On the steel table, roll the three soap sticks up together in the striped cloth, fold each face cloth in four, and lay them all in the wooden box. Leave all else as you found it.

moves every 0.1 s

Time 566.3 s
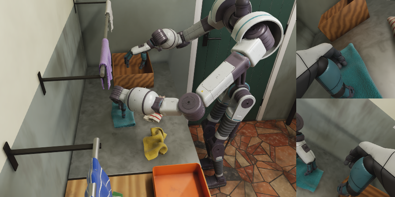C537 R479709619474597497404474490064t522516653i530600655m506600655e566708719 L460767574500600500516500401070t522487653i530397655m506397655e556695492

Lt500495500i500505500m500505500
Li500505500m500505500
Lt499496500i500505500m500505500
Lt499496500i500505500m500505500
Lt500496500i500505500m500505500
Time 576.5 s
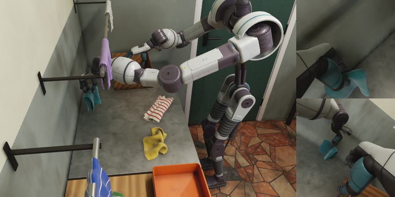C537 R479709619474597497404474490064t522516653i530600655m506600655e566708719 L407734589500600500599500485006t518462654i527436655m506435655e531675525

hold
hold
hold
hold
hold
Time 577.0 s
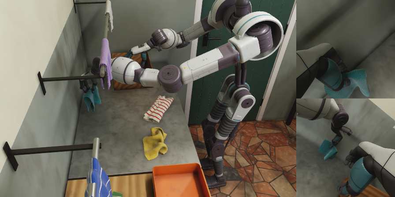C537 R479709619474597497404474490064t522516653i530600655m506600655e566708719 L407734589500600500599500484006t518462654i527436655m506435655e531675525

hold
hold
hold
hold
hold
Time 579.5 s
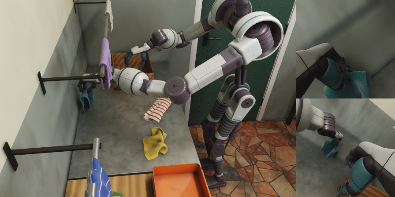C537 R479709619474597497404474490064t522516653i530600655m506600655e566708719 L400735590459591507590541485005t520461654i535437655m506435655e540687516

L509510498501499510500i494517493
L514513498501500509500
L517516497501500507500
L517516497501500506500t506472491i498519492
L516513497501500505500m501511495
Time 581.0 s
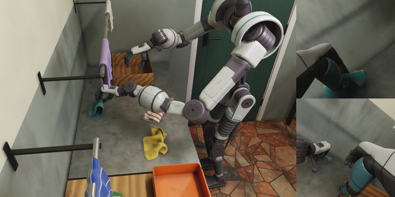C537 R479709619474597497404474490064t522516653i530600655m506600655e566708719 L424751587443582509581557487005t516461653i526436655m506435655e565714505

L515512497
L515511497
L514511498
L513511498e510505495
L513511498
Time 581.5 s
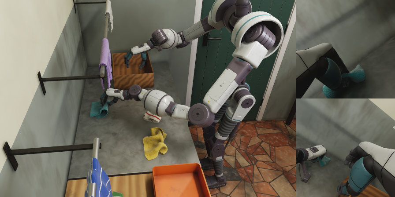C537 R479709619474597497404474490064t522516653i530600655m506600655e566708719 L432757585443582509581557487005t516461653i526436655m506435655e572718503

L513510498
L513511498
L513511498
L512509498
L511509499
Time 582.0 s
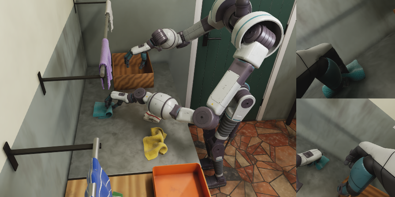C537 R479709619474597497404474490064t522516653i530600655m506600655e567708719 L438762584443582509581557487005t516461653i526436655m506435655e578721501

L508507499
L505505499
L503503499499500500500
hold
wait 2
Lt507476493i503516494m500506496
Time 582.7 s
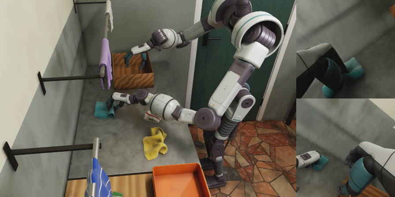C537 R479709619474597497404474490064t522516653i530600655m506600655e567708719 L440764584443582509581557487005t516461653i526436655m506435655e580723500

L501500500t506494498i503497500m499490500
L502500500t505515500i503472501m499471501
L503500500t504523500i502468500m500469500
L504499500t503525499i502472498m501478498
L505500499t501520500i501486498m501489498
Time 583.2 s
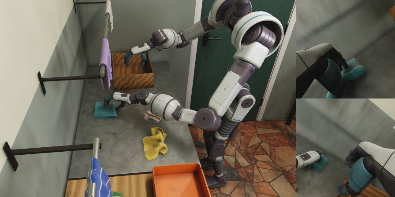C537 R479709619474597497404474490064t522516653i530600655m506600655e567708719 L441763584443582509581558487051t521476653i530405655m506403655e581723500

L505502499t501516499m500496499
L505502499t500515500i500499500m500499500
L505502499t500515500
L505502498e502500495
L506502498t499513501e503499494
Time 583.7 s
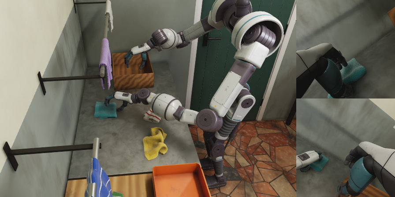C537 R479709619474597497404474490064t522516653i530600655m506600655e567708719 L444762584443582509581557487063t522483652i530400654m506400654e582723498

L507502498t499512501
L507502498500500499500
L508502498t499511500
L508501498499500498500
L508500499499500498500t499509500
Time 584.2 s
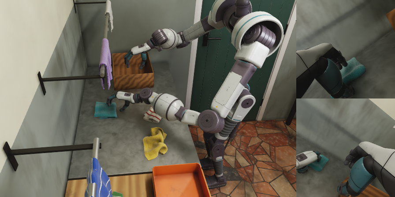C537 R479709619474597497404474490064t522516653i530600655m506600655e567708719 L448761583445583509582556487067t522487653i530400654m506400654e584722495

L506497499499500498500t499507500
L506494499500500497500t499504500
L505487499500500496500t499501500
L504481499499500495500t500493500
L504479499499500493500t501491500e485481487
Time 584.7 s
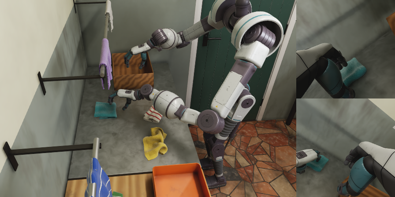C537 R479709619474597497404474490064t522516653i530600655m506600655e566708719 L451756582450586508585551487071t521492653i530400654m506400654e582718491

L504480500499500493500
L503481500499501494500
L502486499499500495500
L501492499
L501498501500500499500
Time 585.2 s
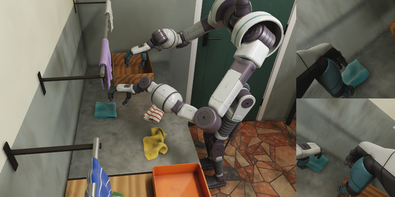C537 R479709619474597497404474490064t522516653i530600655m506600655e566708719 L453748582458590506589543486065t522485653i530400654m506400654e577712487

hold
L500500500
R500500499 L500500498
R500499496 L503498492500499500500
R500498493500500501500 L507496485500498500500
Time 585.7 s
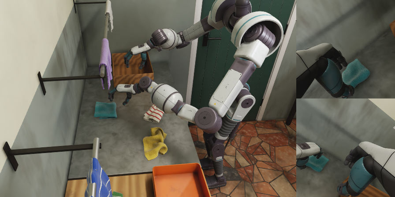C537 R479709618474597497404474490064t522516653i530600655m506600655e566708718 L454748580458591506590542487065t522485653i530400654m506400654e577712486

R501497489500500502500 L511493477500496500500e511495483
R501496485500500503500 L513490471500495500500
R501494482500500503500 L514487467500495500500
R501493481500500503500 L515486464500495500500
R501492479500500503500e488503482 L516484461500494500500e519487472
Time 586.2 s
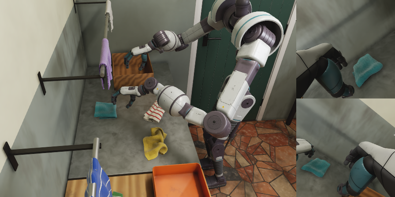C537 R479706610469595497405469490064t522516653i530600655m506600655e563711711 L461742563457590503590543495065t522485653i530400654m506400654e586709475

R501490476500500503500e486502480 L517480460500494500500
R500489475500500503500e486503477 L517478458500494499500
R501489473500500503500e487504476 L518478457500494499500
R501488472500500504500e486503475 L518477456499495500500
R501487472500500504500e486502474 L517475457499495500500
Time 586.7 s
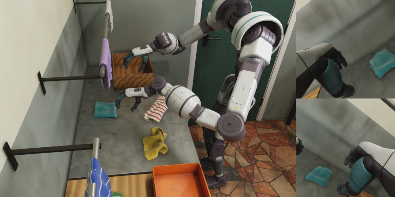C537 R480699596463593497408463490064t522516653i530600655m506600655e555712699 L470730540457590498590543504065t522485653i530400654m506400654e597699459

R501487472499500503500e486502473 L515474458500495499500
R501487471499500503500e486500472 L514473461500496499500
R500487472500500503500e486499472 L512473464500497500500
R500486472500500503500e486498472 L511472466
R501486471500500503500e486497471 L509472469500499500500
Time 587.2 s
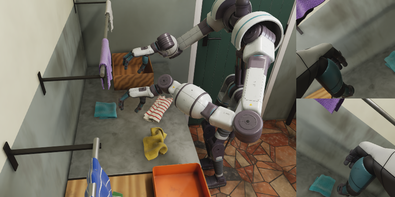C537 R480692581458591496410458491064t522516653i530600655m506600655e548712685 L477716521458590496590543509065t522485653i530400654m506400654e608684446

R502485469500500503500e485496469 L508470471
R502484466500500502500e485495465 L507466472500500501500
R501482462500500502500e484493461 L507464471
R502481459500500502500e484491458 L507460471500500502500
R502479458499500502500e485489458 L508458471500500502500
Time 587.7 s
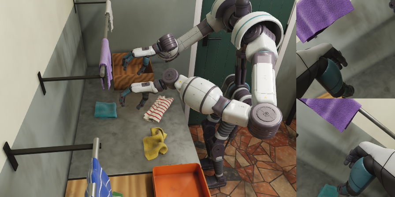C537 R480683561455589496411455491064t522516653i530600655m506600655e540708665 L481697506455589495589545509065t522485653i530400654m506400654e617667436

R502478458499500502500e486487458 L507455473500500502500
R502476460500500503500 L506453475500500502500
R501476464 L505453478500500502500
R501475469500499502500 L505453481500500503500
R500471476 L503452486
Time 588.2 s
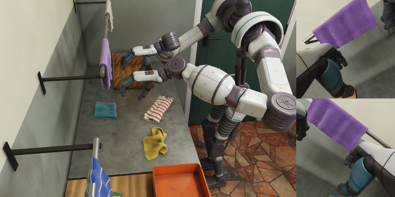C537 R481670542452587496413451491064t522516653i530600655m506600655e533701644 L484672493452587495587549509065t522485653i530400654m506400654e626651430

R499470482499500502500e488480478 L503453490500500502500
R498467490499500502500e488479484 L501453495500500502500
R497464496e488478487 L500452498500500502500
R497456500500500502500e487474487 L498449500
R498450500e484468488 L498447500500500501500
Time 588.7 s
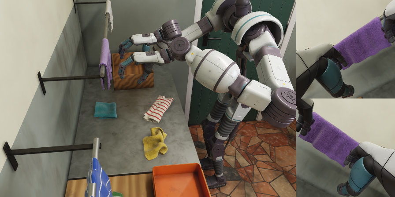C537 R479650538449586495415449491064t522516653i530600655m506600655e527689634 L484646491449586495586551509065t522485653i530400654m506400654e625645429

R498446500499500502500e478453495 L497447500500500502500
R497446500e479451497 L497449500
R496449501500500501500e483454496 L496453500
R496456500e484455500 L494459500
R492464499500500499500e487460501 L491466499
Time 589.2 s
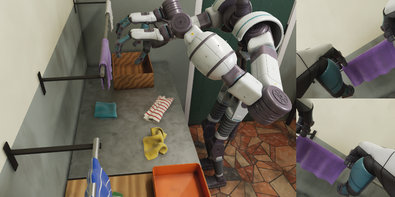C537 R477624538448585495415447491064t522516653i530600655m506600655e517665632 L482621491448585495585552509065t522485653i530400654m506400654e613644431

R487470499500500498500e490463503 L487472499500500498500
R481476498500499495500e490460506 L481476498501500495500
R477478498500500493500e490454510 L476479498501500493500
R476484499500500492500e492458509 L476485499501500492500
R481488498500499493500e495467507 L481489500500500493500
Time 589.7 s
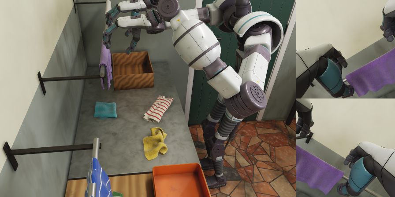C537 R467613537457590496410457491064t522516653i530600655m506600655e512643635 L472611490458591496590542509065t522485653i530400654m506400654e594643438

R490494499500499496500e498483505 L490494499
L498496499
hold
R501500499 L502500499500500500500
hold
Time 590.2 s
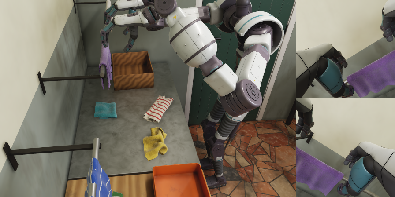C537 R466611537459591496409459491064t522516653i530600655m506600655e511638636 L471609490459591496591541509065t522485653i530400654m506400654e589641440

R497501500500500499500 L497501500
R493501500500500497500e499495501 L493501500500500498500
R489501498500500496500e499488502 L488501499501500496500
R483501497501500494500e499481502 L484502499501500493500
R480502497501500492500e500477502 L480503499501500492500
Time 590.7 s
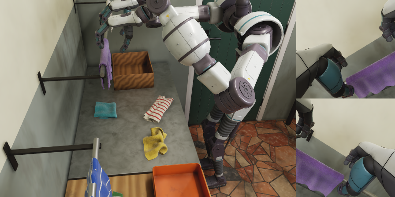C537 R461612536466594497406466490064t522516653i530600655m506600655e511634636 L465610490467594497594534510065t522485653i530400654m506400654e584641442

R480503497500500492500e500476503 L479504498500500492500
R481503497500500492500e500478503 L481505498500500492500
R485505498500500493500e500483501 L485507499501500493500
R489507498500500494500e500489501 L489509499501500494500
R491510498500500495500e500490504 L491511499500500495500
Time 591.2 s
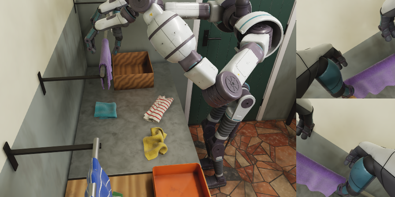C537 R453615535479598498403479490064t522516653i530600655m506600655e511623637 L457614489479598498597521510065t522485653i530400654m506400654e573638448

R492512499500500496500e500490507 L493514498500500496500
R495513500500500497500e500492508 L495514499
R498512500e499496508 L498512500500500499500
R500511500e499498508 L500512500
R501510500e499499507 L501512500
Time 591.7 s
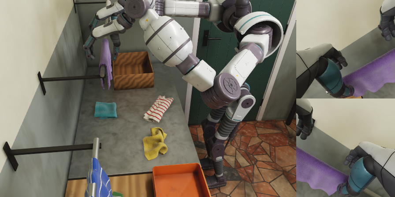C537 R451622535483599499402483490064t522516653i530600655m506600655e511620640 L456621489483599498598517510065t522485653i530400654m506400654e572640449

R500509500e500501505 L501510500
R500510500e500504504 L500510500
R500510500 L499510500
R499508500 L499509500
R499505500 L500506500
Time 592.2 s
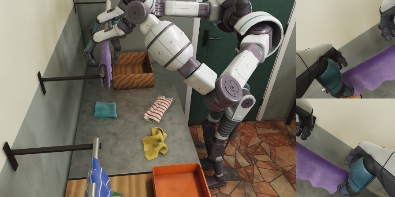C537 R451626535483598498402483491064t522516653i530600655m506600655e511621642 L456626489483598498598517510065t522485653i530400654m506400654e574643448

R500504500 L501504500
L501502500
hold
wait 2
Rt500501500i500498500m500498500 Lt500499500i500502500m500501500
Rt500505500i500495500m500495500 Lt500496500i500505500m500504500
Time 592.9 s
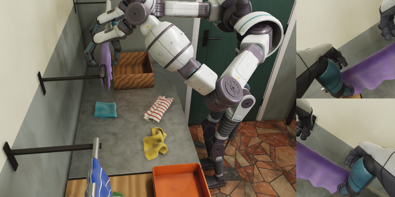C537 R451627535483598498402483490063t522516653i530600655m506599655e511622642 L456627489483598498598517510064t522485653i530400654m506400654e575643448

Ri500495500m500495500 Lt500496500m500504500
Rt500504500i500494500m500495500 Lt500496500i500505500m500504500
Rt500504500i500494500m500495500 Lt500496500i500505500m500504500
Rt500504500i500494500m500495500 Lt500496500i500505500m500504500
Rt500504500i500494500m500494500 Lt500496500i500505500m500504500
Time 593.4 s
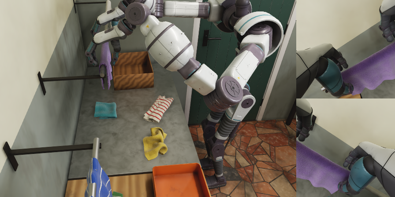C537 R452627535483598498402483490048t522522653i530590655m506591655e511622642 L456626489483598498598517510050t522479653i530409654m506407654e575643448

Rt500504500i500494500m500495500 Lt500496500i500504500m500504500
Rt500504500i500493500m500494500 Lt500496500i500504500m500504500
Rt500504500i500493500m500494500 Lt500496500i500504500m500504500
Rt499504500i500493500m500494500 Lt499496500i500504500m500504500
Rt499504500i500493500m500494500 Lt499496500i500504500m500504500
